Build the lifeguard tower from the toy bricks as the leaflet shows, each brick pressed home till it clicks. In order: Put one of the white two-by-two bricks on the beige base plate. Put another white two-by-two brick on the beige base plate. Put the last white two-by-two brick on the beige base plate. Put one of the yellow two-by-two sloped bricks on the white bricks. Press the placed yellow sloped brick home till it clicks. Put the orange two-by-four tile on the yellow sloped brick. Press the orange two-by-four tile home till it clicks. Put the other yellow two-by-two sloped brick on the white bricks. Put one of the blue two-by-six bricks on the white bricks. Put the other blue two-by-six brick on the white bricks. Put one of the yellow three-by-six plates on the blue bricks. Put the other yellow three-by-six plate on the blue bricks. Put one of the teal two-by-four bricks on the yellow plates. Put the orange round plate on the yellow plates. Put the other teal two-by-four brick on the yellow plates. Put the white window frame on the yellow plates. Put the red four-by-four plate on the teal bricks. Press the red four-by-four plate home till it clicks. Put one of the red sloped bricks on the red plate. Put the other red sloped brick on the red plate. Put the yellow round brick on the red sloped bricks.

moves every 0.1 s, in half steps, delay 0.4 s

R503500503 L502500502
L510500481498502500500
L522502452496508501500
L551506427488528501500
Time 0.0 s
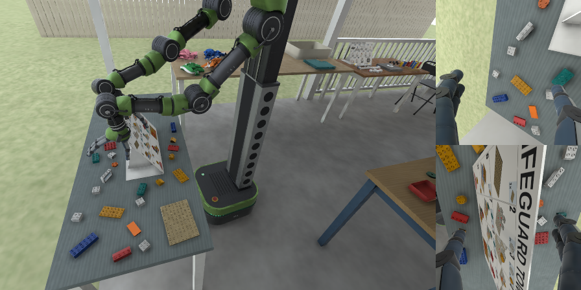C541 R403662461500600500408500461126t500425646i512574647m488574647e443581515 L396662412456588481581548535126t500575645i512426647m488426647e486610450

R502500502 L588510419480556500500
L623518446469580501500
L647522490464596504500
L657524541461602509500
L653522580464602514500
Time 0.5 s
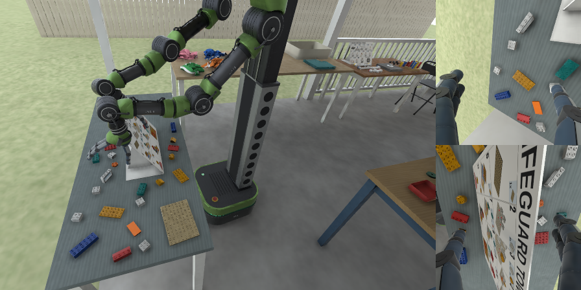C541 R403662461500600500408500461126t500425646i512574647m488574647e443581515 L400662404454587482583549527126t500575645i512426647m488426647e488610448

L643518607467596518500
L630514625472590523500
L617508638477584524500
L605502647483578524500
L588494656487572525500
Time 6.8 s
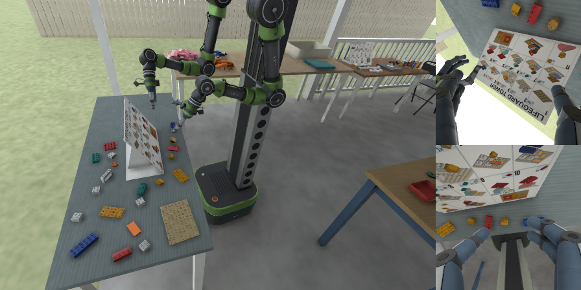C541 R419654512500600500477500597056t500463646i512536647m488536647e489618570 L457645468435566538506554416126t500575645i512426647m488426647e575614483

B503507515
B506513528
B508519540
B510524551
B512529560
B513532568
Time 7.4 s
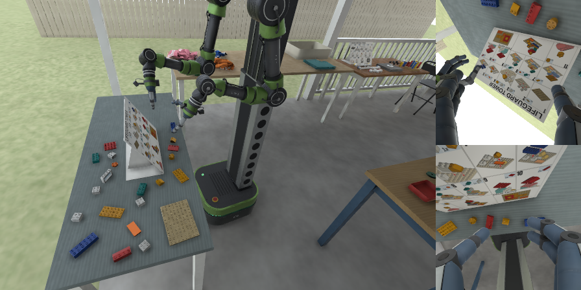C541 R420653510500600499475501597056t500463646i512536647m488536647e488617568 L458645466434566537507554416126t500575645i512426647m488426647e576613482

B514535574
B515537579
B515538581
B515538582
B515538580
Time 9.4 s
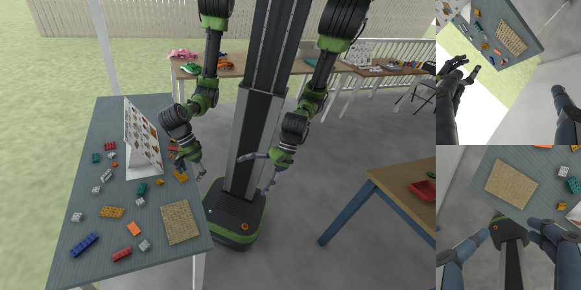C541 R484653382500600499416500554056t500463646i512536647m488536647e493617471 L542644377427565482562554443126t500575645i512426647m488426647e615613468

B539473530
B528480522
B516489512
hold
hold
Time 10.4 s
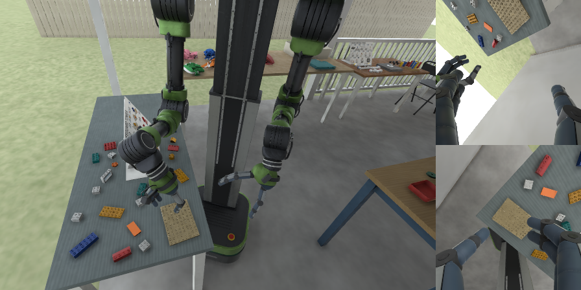C541 R469653349500600500408500540056t500463646i512536647m488536647e464617439 L527645353431566470571554454126t500575645i512426647m488426647e585613456

hold
hold
R500502502
hold
hold
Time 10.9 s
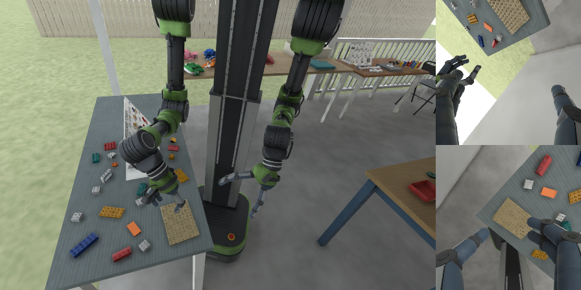C541 R469654349500600500408500540056t500463646i512536647m488536647e464617439 L527645353431566471571554455126t500575645i512426647m488426647e585613456

hold
R474512520
R445526539500498500500
R412548563500494500500
R391564580500488500500
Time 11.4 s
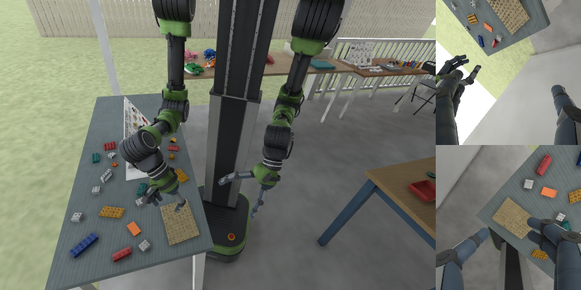C541 R469653349500600500408500540056t500463646i512536647m488536647e464617439 L527645353431566471571554455126t500575645i512426647m488426647e585613456

R381574592500480500500
R376578597500474500500
R376576597498470502500
R374576596497468505500
R367574585494470510500
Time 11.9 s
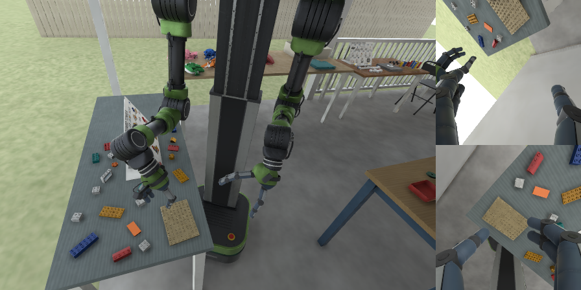C541 R458659356500600500407500537056t500463646i512536647m488536647e464618445 L527645353431566471571554454126t500575645i512426647m488426647e585613456

R359574575489474515500
R353570568488474519500
R354568570489472523500
R355562577494468526500
R360560587498464527500
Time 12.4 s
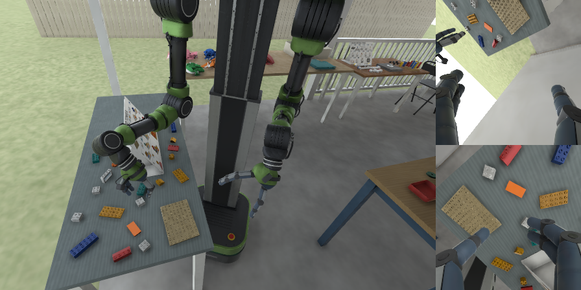C541 R434673375499600498402500520056t500463646i512536647m488536647e465618451 L527645353431566471571554454126t500575645i512426647m488426647e585613456

R364556598504458526500
R373554608509452523500
R382550621514448517500
R392548631517444511500
R405544642521440501500
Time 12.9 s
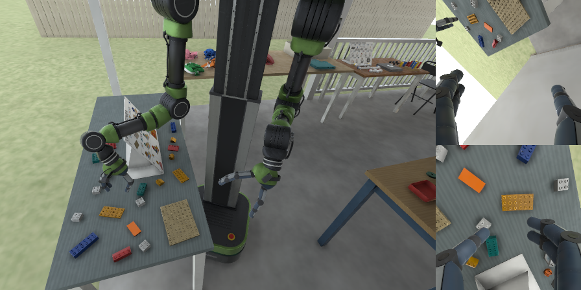C541 R406686388487599489401487501056t500463646i512536647m488536647e461618449 L527645353431566471571554454126t500575645i512426647m488426647e585613456

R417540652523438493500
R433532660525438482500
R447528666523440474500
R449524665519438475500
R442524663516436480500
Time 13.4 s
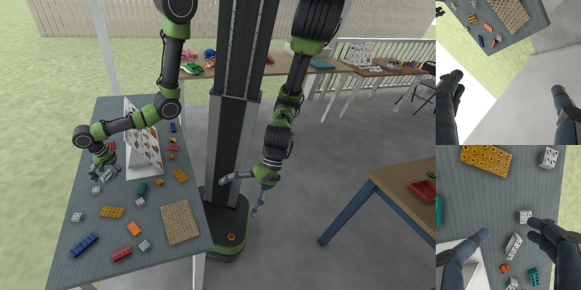C541 R383696412482598490408479467056t500463646i512536647m488536647e453617447 L527645353431566471571554454126t500575645i512426647m488426647e585613456

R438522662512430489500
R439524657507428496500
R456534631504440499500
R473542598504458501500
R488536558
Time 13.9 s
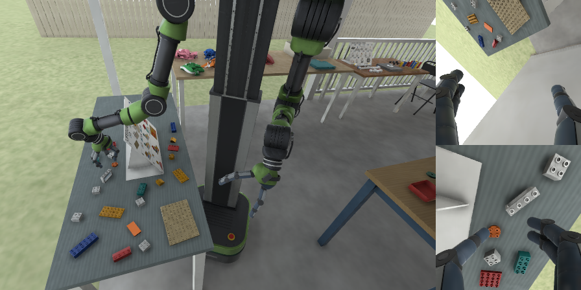C541 R372702443498600497428496431056t500463646i512536647m488536647e439614448 L527645353431566471571554454126t500575645i512426647m488426647e585613456

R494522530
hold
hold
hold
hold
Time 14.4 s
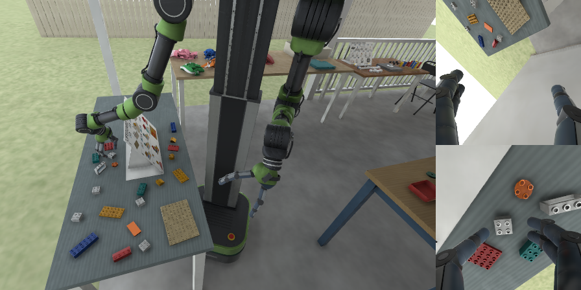C541 R364708466501600499457500410056t500463646i512536647m488536647e432612453 L527645353431566470571554454126t500575645i512426647m488426647e585613456

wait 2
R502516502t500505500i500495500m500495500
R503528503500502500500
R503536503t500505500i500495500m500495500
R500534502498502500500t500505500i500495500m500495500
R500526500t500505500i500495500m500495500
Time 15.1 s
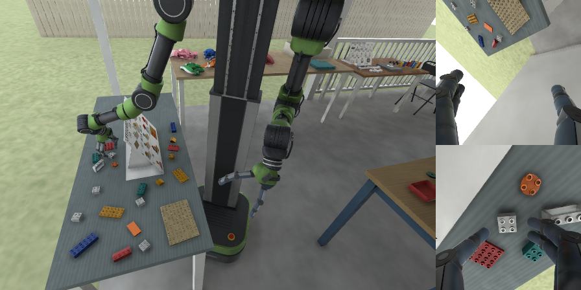C541 R364709468500600500458500409056t500463646i512536647m488536647e431612453 L527645353431566470571554454126t500575645i512426647m488426647e585613456

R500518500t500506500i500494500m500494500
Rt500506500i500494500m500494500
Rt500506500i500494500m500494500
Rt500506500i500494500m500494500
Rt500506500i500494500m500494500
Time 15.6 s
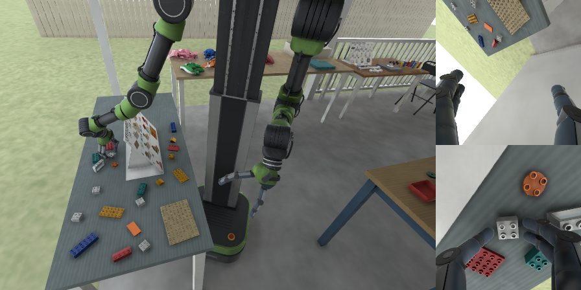C541 R364715468500600500457500410042t500470646i512529647m488529647e427610453 L527645353431566470571554454126t500575645i512426647m488426647e585613456

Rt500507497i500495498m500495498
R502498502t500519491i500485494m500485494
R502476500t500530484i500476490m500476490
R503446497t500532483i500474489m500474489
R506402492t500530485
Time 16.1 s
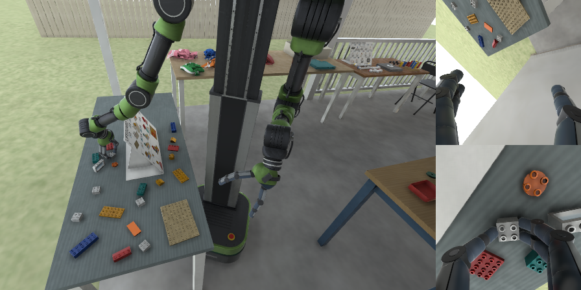C541 R364716468500600499457500410028t500477646i512522647m488522647e426609453 L527645353431566470571554454126t500575645i512426647m488426647e585613456

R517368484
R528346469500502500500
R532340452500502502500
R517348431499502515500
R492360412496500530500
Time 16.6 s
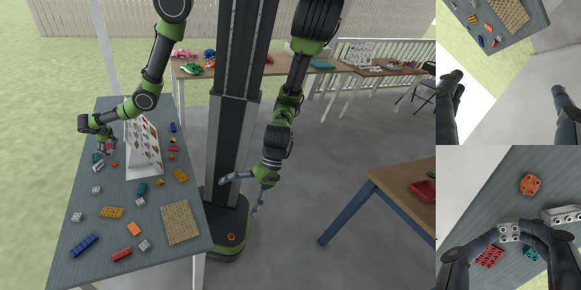C541 R364707468500600500457500410025t500480644i512522647m488522647e432612453 L527645353431566470571554455126t500575645i512426647m488426647e585613456

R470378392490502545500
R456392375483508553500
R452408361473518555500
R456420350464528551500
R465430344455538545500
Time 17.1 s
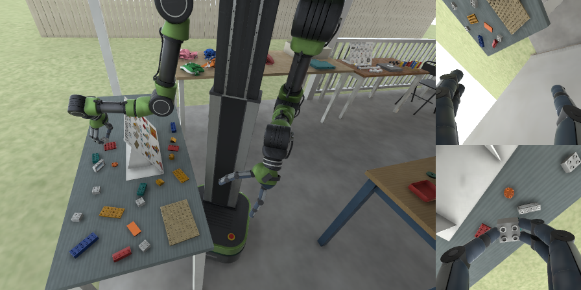C541 R366677456490600499457495410025t500480644i512522647m488522647e448617451 L527645353431566470571554455126t500575645i512426647m488426647e585613456

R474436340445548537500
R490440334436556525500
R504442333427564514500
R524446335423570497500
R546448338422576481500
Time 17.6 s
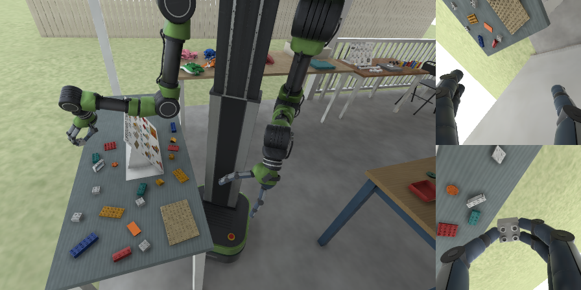C541 R357660429456589486450463421025t500480644i512522647m488522647e453617449 L527645353431566470571554455126t500575645i512426647m488426647e585613456

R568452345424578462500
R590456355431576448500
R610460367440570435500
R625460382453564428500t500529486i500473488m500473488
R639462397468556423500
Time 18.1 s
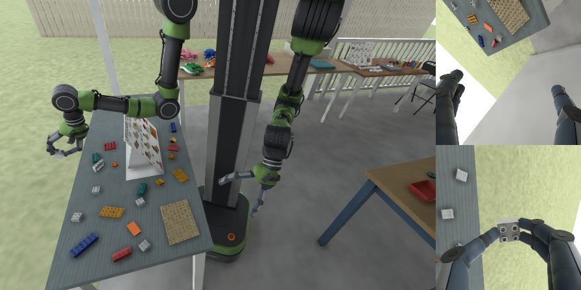C541 R359648396442576471428435475025t500480644i512522647m488522647e452617446 L527645353431566470571554455126t500575645i512426647m488426647e585613456

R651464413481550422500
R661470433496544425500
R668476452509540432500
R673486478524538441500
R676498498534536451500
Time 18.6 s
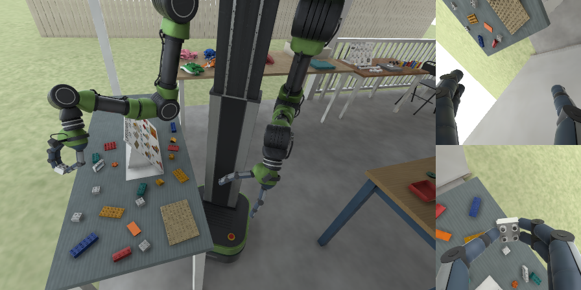C541 R381641372462586467409471531025t500480644i512522646m488522646e452617443 L527645353431566470571554455126t500575645i512426647m488426647e585613456

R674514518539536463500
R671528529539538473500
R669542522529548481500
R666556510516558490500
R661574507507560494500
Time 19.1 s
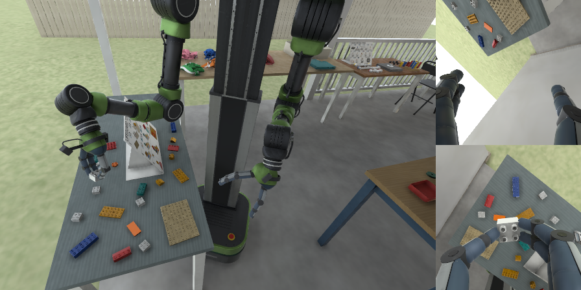C541 R414637365492598483416502555025t500480644i512522646m488522646e456617442 L527645353431566470571554455126t500575645i512426647m488426647e585613456

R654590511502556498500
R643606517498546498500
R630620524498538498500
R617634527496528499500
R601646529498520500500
